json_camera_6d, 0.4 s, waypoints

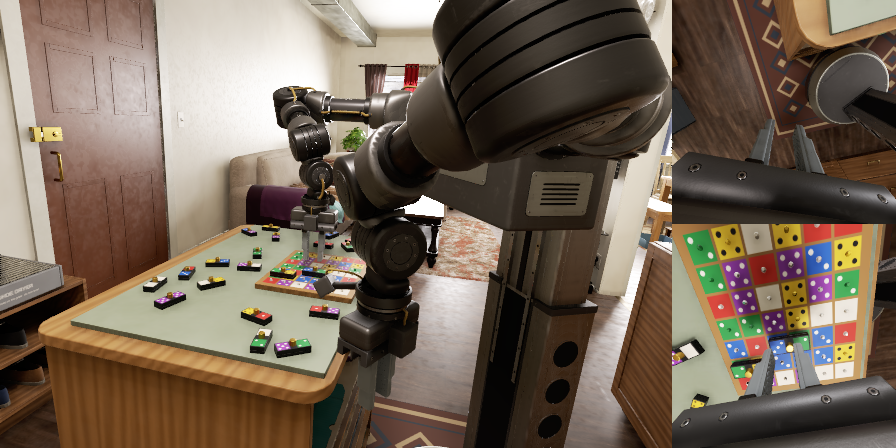R -59 80 1011, -5 97 25, 98 10 -18, 26. L 52 224 527, -5 97 25, 68 -16 71, 26. Base. Camera 413, 5 -97 -25
{"right": {"position": [-0.059, 0.080, 1.011], "rotation": [0.195, -0.237, 0.952, 0.979, 0.098, -0.176], "gripper": 0.026}, "left": {"position": [0.052, 0.224, 0.527], "rotation": [-0.730, -0.206, 0.651, 0.682, -0.156, 0.715], "gripper": 0.026}, "base": [0.000, 0.000, 0.000]}

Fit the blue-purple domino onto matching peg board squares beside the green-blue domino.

{"right": {"position": [-0.113, 0.057, 1.090], "rotation": [-0.348, -0.252, 0.903, 0.936, -0.043, 0.349], "gripper": 0.026}, "left": {"position": [0.052, 0.223, 0.527], "rotation": [-0.730, -0.206, 0.651, 0.681, -0.155, 0.715], "gripper": 0.026}, "base": [0.000, 0.000, 0.000]}
